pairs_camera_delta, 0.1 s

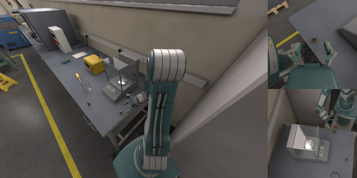R -66 143 668, -80 52 30, -21 -71 68, 62. Camera 664, 0 -69 -72

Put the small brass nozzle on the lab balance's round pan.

position x=-14 y=+14 z=+14 grip=-10
